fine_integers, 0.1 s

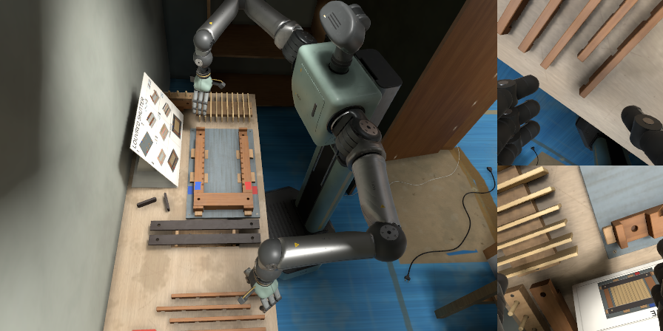R 418 -365 156, -1 0 -100, 50 87 0, 126, tips 0 -75 145, 23 74 147, 0 74 147, -23 74 147. L 452 504 137, 0 -1 -100, 36 -93 1, 72, tips 0 46 145, 23 -44 147, 0 -44 146, -23 -44 147. Base. Camera 684 788 1289, -25 -54 -81, -95 31 9
41792,-36488,15636,-8093,-30270,29,12610,0,-7531,14509,2303,7364,14673,0,7364,14673,-2303,7364,14673,45167,50388,13691,30812,5804,-29,7226,0,4643,14476,2303,-4388,14671,0,-4354,14649,-2303,-4421,14670,0,0,0

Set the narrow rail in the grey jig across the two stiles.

42002,-36537,15513,-8082,-30247,30,12610,0,-7528,14510,2303,7360,14675,0,7360,14675,-2303,7361,14675,45382,50322,13606,30814,5806,-74,7220,0,4686,14477,2303,-4459,14663,0,-4388,14650,-2303,-4526,14660,-1390,-2305,745
